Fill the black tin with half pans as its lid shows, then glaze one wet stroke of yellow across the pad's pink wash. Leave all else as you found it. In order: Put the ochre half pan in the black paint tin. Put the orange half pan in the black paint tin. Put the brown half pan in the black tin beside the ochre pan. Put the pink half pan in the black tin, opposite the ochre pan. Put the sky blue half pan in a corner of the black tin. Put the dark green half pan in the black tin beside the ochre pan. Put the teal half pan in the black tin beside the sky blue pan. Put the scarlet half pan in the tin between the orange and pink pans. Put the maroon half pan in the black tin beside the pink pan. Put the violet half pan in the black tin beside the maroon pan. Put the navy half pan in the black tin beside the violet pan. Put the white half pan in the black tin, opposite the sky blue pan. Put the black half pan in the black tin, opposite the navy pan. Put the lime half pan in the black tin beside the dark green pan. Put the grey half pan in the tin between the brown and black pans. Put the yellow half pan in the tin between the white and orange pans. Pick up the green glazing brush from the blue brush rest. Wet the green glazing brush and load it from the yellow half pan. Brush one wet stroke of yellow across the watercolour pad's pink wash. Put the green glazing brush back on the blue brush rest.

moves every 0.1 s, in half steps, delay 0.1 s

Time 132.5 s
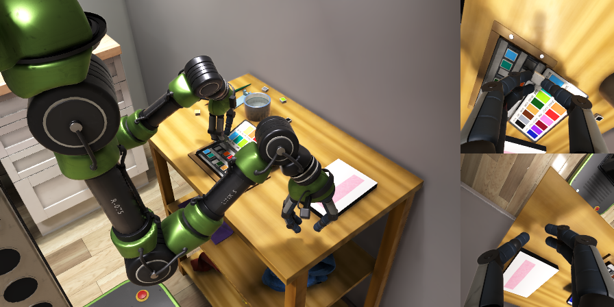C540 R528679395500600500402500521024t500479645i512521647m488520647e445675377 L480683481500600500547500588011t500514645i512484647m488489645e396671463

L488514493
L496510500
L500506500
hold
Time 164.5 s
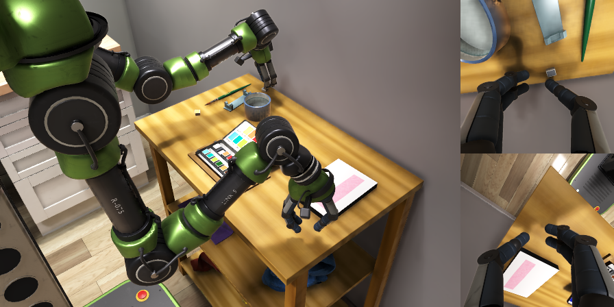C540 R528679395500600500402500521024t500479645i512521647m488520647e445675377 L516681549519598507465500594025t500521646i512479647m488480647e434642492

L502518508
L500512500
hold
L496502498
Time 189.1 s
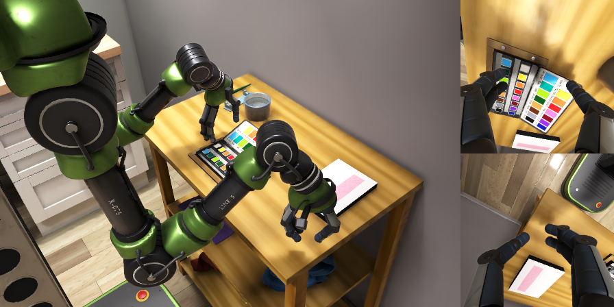C540 R526675382500600501407500537024t500479645i512521647m488520647e445675376 L482679488505600493559503581089t500553646i512446647m488448647e398671467

R486468411498532499500 L500506564491454491500t500489496i500511498m500512496
R488474428497526501500 L499506565491454491500t500489491i500511493m500512490
R490480447499518502500 L499506565492454489500t500487485i500512488m500513485
R493486467500512500500 L498506564492456489500t500488487i500512486m500511488
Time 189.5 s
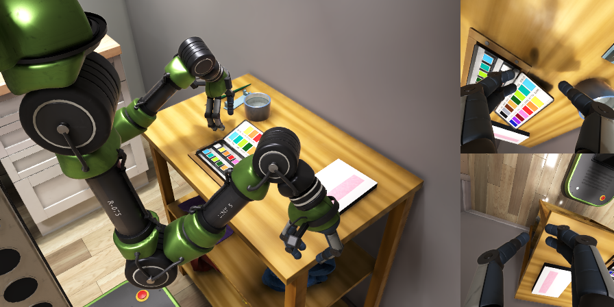C540 R525670369500600500414500552024t500479645i512521647m488520647e448674375 L482680499513599490535505594058t500538637i512462640m488465637e398670470

L499504563493456487500t500489492i500511490m500510493
L499504563495456488500t500489497i500510495m500510498
L499506565495456488500t500489499i500510498m500511499
L499506565496456486500t500495500i500507500m500505500
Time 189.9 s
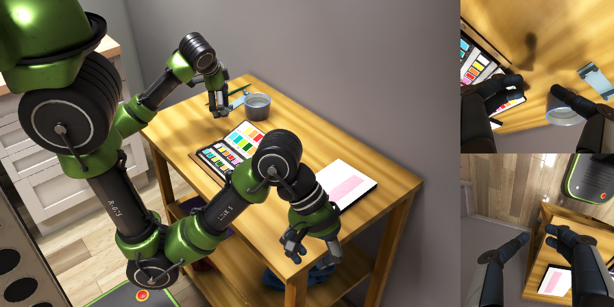C540 R524669367501600501416500554024t500479645i512521647m488520647e448674375 L483681511522597490509508599031t500524630i512475631m488477631e399670473

L500506564498454487500t500495500i500505500m500505500
L499506563498454487500i500505500
L499506563499454486500t500498499i500501499m500502499
L499506563500456487500t500499500i500502500m500501500
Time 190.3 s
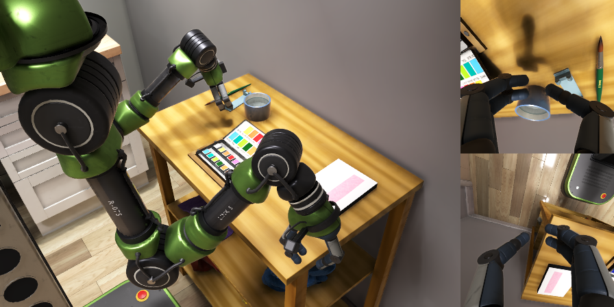C540 R524669367500600500416500554024t500479645i512521647m488520647e448674375 L483682521531595495486510598022t500520629i512480630m488481631e399669475

L500506564500456487500
L500506564502456488500
L500506564503454486500
L499506561505454487500
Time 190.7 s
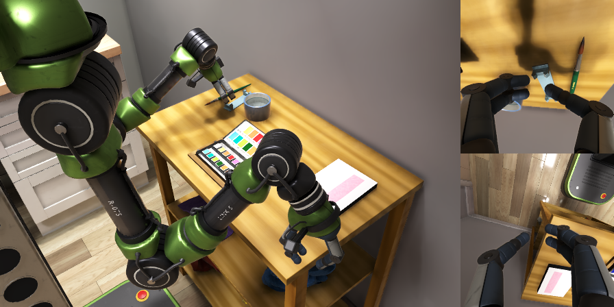C540 R524669367500600500416500554024t500479645i512521647m488520647e448674375 L483683532538592505461512591021t500519629i512481630m488482631e400668478

L499506561505456487500
L500508564505456487500
L500508564507456488500
L501508557507458488500
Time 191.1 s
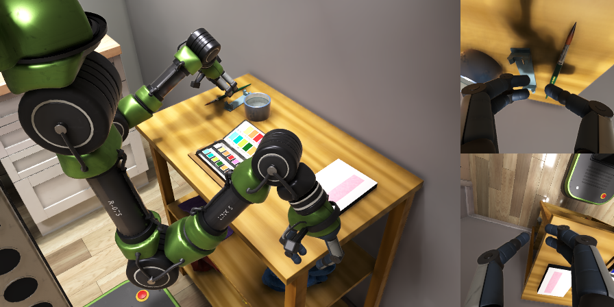C540 R524669367500600500416500554024t500479645i512521647m488520647e448674375 L484685545543588520436514576021t500519629i512482630m488482631e402667481

L499510549507464490500
L500512534506474494500
L500514518
L499514506
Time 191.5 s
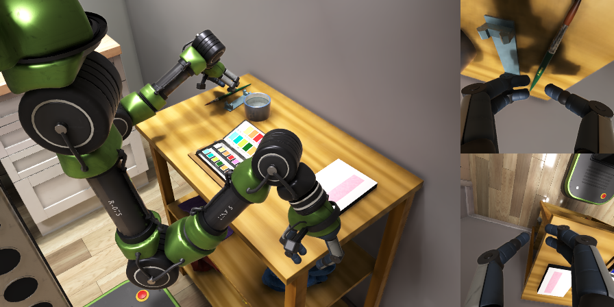C540 R524669367500600500416500554024t500479645i512521647m488520647e448674375 L484687552542586530425515564021t500519629i512482630m488482631e404666483

L497510501
L498506499
hold
hold
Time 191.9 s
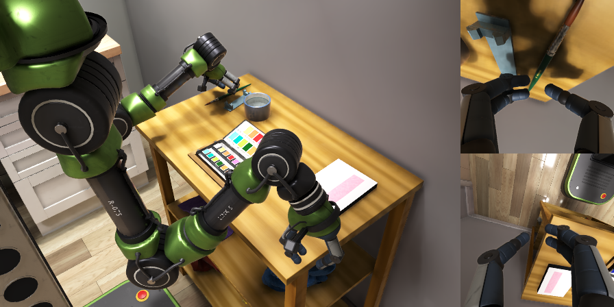C540 R524669367500600500416500554024t500479645i512521647m488520647e448674375 L484689552542585531424515564021t500519629i512482630m488482631e404666483

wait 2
L498502499500502500500
L499504497500504500500
L499510497
L499514497
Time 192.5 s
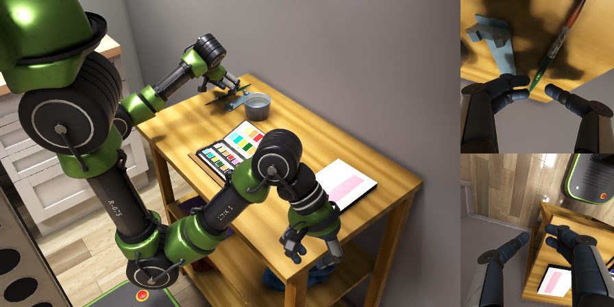C540 R524669367500600500416500554024t500479645i512521647m488520647e448674375 L485690552542585530425514565021t500519629i512482630m488482631e403666482

L501516498
L500516500
L498512499
Lt500496500i500504500m500504500
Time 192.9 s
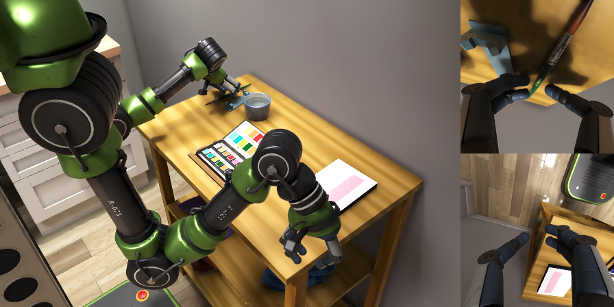C540 R524669367500600500416500554024t500479645i512521647m488520647e448674375 L485693552542586530425514565021t500519629i512482630m488482631e403667482

L498504499t500495500i500505500m500505500
Lt500495500i500505500m500505500
Lt500495500i500505500m500505500
Lt500495500i500505500m500505500
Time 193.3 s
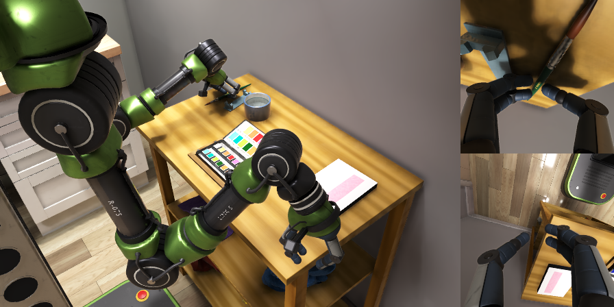C540 R524669367500600500416500554024t500479645i512521647m488520647e448674375 L485693552543585530425514565010t500514629i512487630m488487631e402667482

Lt500495500i500505500m500505500
L497500501t500495500i500505500m500505500
Lt500499500i500500501m500505500
Lt500499499i500501499m500500499
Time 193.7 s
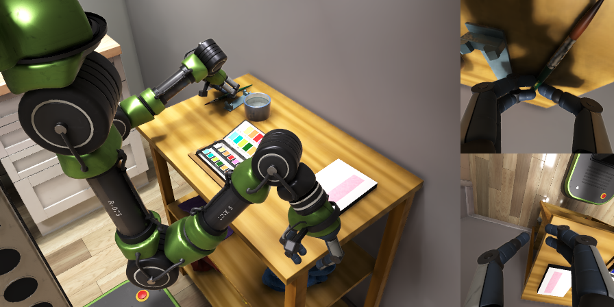C540 R524669367500600500416500554024t500479645i512521647m488520647e448674375 L485693552543585530425515565001t500509630i512489631m488493631e403667482

Lt500497498i500503499m500500499
Lt500497498i500503498m500500499
Li500503499
hold
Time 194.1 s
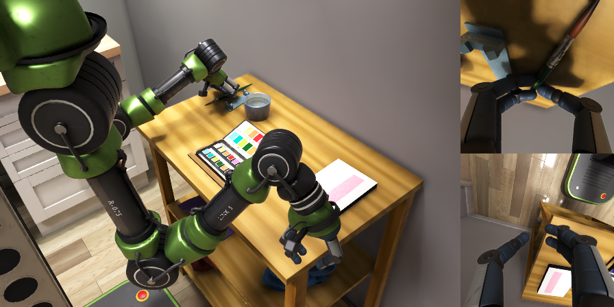C540 R524669367500600500416500554024t500479645i512521647m488520647e448674375 L485693552543585530425515565000t500508629i512489631m488493630e403667482

hold
L497498501t500499500
L497494501
L497490501
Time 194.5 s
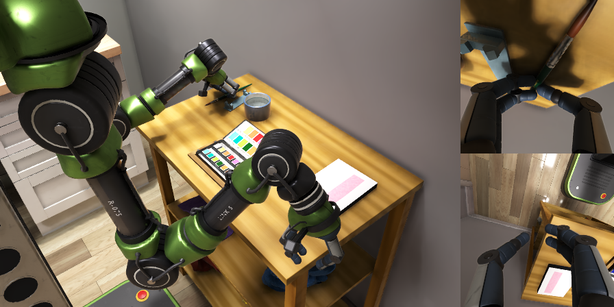C540 R524669367500600500416500554024t500479645i512521647m488520647e448674375 L485693552542586530425514565000t500508629i512489631m488493630e403667482

L498484499i500504498
L498476499
L500468496500502500500t500499500
L510462485500508500500
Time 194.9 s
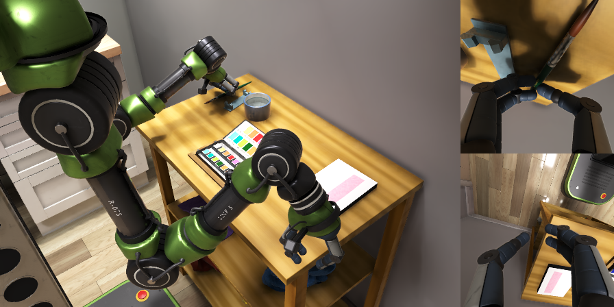C540 R524669367500600500416500554024t500479645i512521647m488520647e448674375 L485690552543585530426514565000t500509629i512490631m488493630e403666482

L523456469503516504500
L541446449503526506500
L555438434506534510500
L566442422508540511500
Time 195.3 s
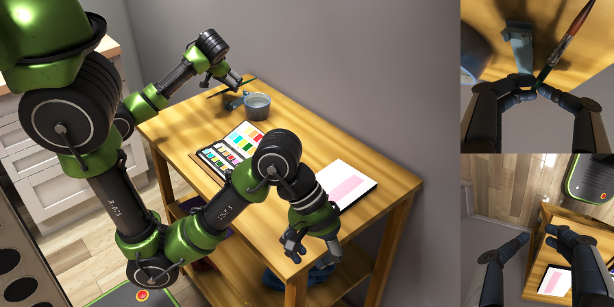C540 R524669367500600500416500554024t500479645i512521647m488520647e448674375 L491681544543586525435511575000t500509630i512490631m488493630e407665481

L573454414508542511500
L570472415509540509500
L564484423510536507500
L550494440507528504500
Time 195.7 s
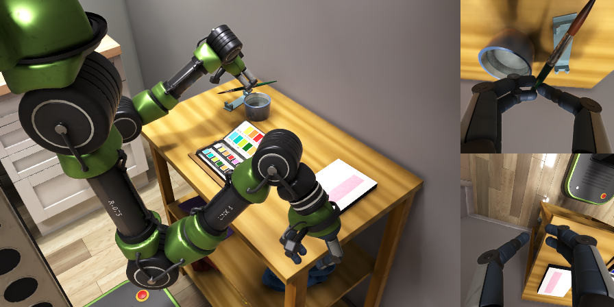C540 R524669367500600500416500554024t500479645i512521647m488520647e448674375 L504675530543588520454503589000t500509630i512490631m488493630e414662478

L535498455505520503500
L519504476502512501500
L506506489
L499506497
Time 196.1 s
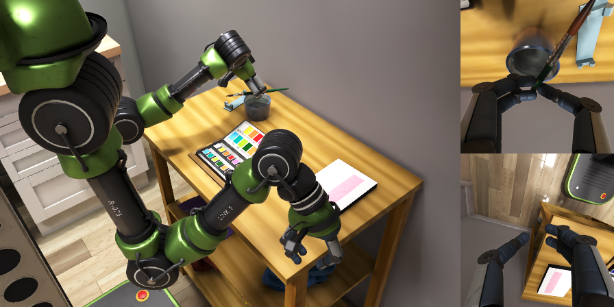C540 R524669367500600500416500554024t500479645i512521647m488520647e448674375 L509675524543588518462500593000t500509630i512490631m488493630e415662476

hold
hold
L497500501
hold
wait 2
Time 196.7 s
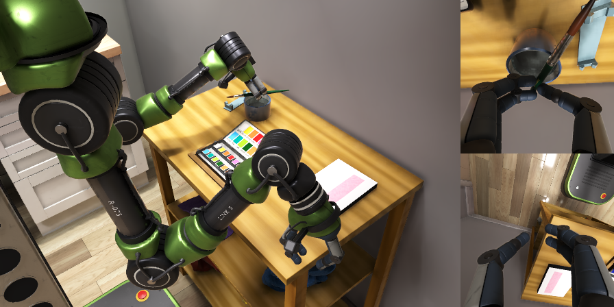C540 R524669367500600500416500554024t500479645i512521647m488520647e448674375 L509676524544588518462500593000t500509630i512490631m488493630e415662476

L496504500
L496508500
L496512500
L497510501t500499499i500502499
L497508501i500501500
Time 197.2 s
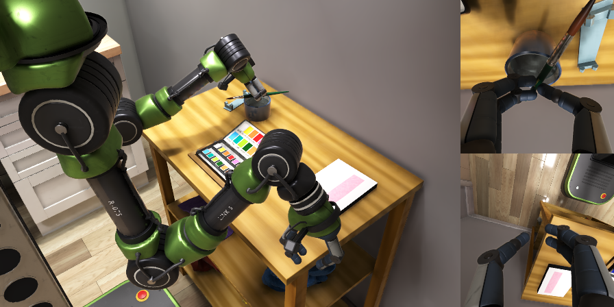C540 R524669367500600500416500554024t500479645i512521647m488520647e448674375 L508678524544588518462500593000t500509630i512490631m488493630e414662475

L497504501t500501500i500499500m500499500
L497502501t500503500i500498500m500497500
L497500501499500502500t500504500i500496500m500496500
L497502501496506512500t500508500i500493500m500492501
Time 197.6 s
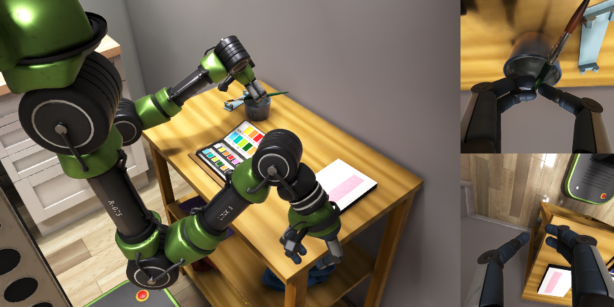C540 R524669367500600500416500554024t500479645i512521647m488520647e448674375 L508679524544588517462500593005t500511629i512488631m488491630e414663475

L497504501491512525500i500495500m500493501
L497504501489516533500
L496506500488516536500m500497500
L496506498489516537500
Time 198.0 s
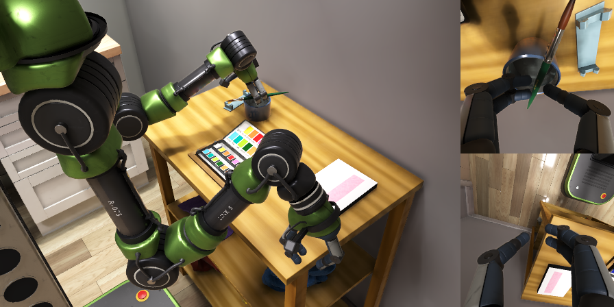C540 R524669367500600500416500554024t500479645i512521647m488520647e448674375 L508680524529595509470500595017t500518630i512484631m488484631e420658478

L496504500489516537500
L494504499491516538500
L493504501491516538500
L494504499493516539500
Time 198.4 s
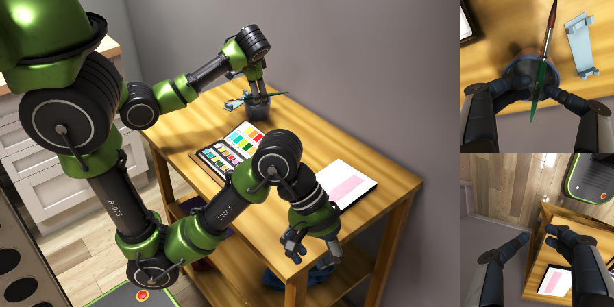C540 R524669367500600500416500554024t500479645i512521647m488520647e448674375 L507682523507600502480500598017t500518630i512483631m488484631e428652481

L494502499495516536500
L494500499496512525500
hold
hold
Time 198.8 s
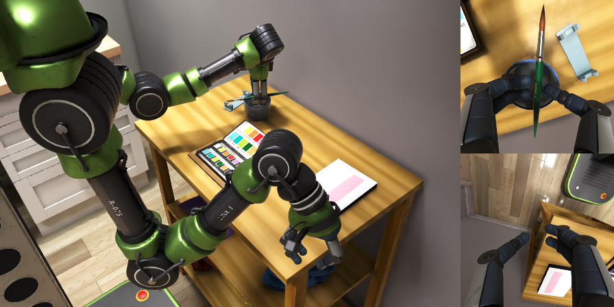C540 R525669367500600500416500554024t500479645i512521647m488520647e448674375 L506682523490600499487500599017t500518630i512483631m488483631e433647482

Lt500496500i500505500m500504500
Lt500495500m500505500
Lt500495500i500505500m500505500
Lt500495500i500505500m500505500
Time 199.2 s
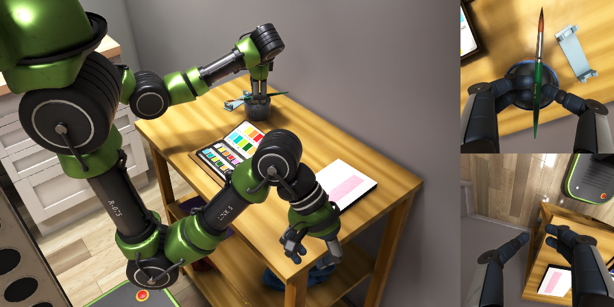C540 R524669367500600500416500554024t500479645i512521647m488520647e448674375 L506682523490599499487500599009t500514630i512488631m488487631e433647482

Lt500499500i500501500m500502500
Lt500498498i500502498m500501499
Lt500496497i500503498m500502498
Li500503498
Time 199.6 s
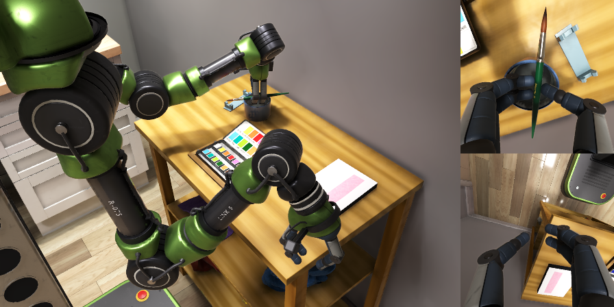C540 R524669367500600500416500554024t500479645i512521647m488520647e448674375 L506682523490599499487500599008t500513630i512488631m488488631e433647482

Lm500503499
Lm500503499
hold
hold
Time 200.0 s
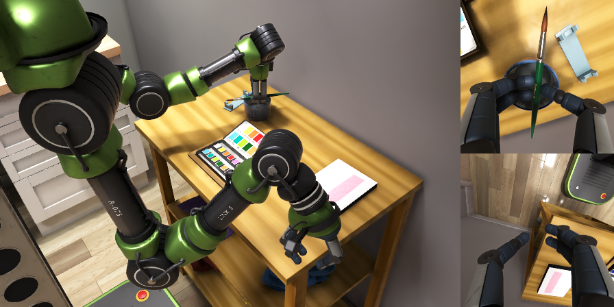C540 R524669367500600500416500554024t500479645i512521647m488520647e448674375 L506682523490599499487500599007t500512629i512489631m488488630e433647482

L497494501
L497490501
L497480501
L500472500499500497500
L510466498499504486500
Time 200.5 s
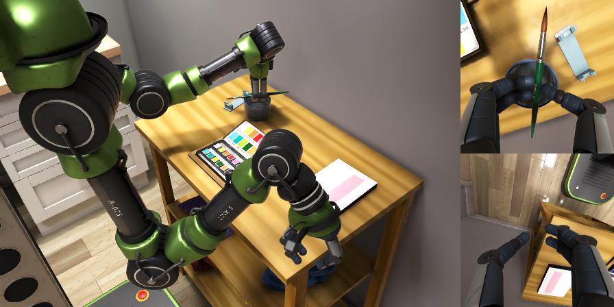C540 R524669367500600500416500554024t500479645i512521647m488520647e448674375 L506680523490599499487500599007t500512629i512489631m488488630e434646482

L522466496497506471500
L530468495494510460500
L531470494494510456500
L532470495492512455500
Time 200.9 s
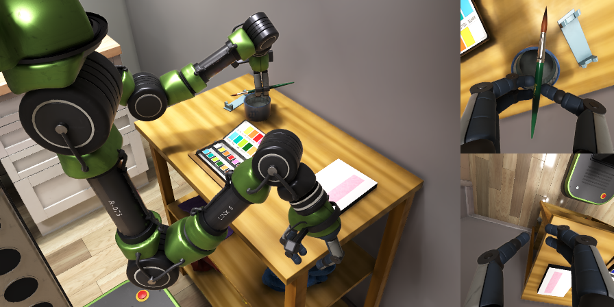C540 R524669367500600500416500554024t500479645i512521647m488520647e448674375 L511674523510599496492505600007t500512629i512489631m488488630e431649482

L532472495492512455500
L532472495491512457500
L532474495491514457500
L532472495491514457500
